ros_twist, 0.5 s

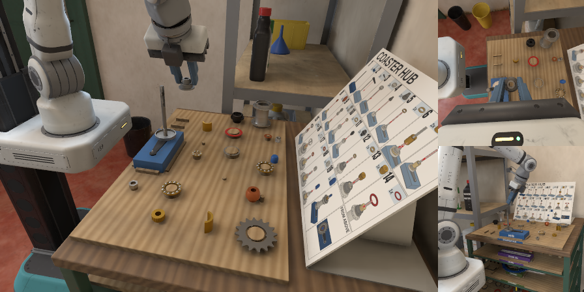R 461 -99 1055, 3 50 -86, 100 -5 0, 26. Camera 618 -668 1241, -11 84 -52, 99 16 4

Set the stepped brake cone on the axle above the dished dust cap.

twist: {linear: {x: -0.100, y: -0.010, z: 0.018}, angular: {x: 0.00, y: 0.00, z: 0.00}}
gripper: {position: 0.018}
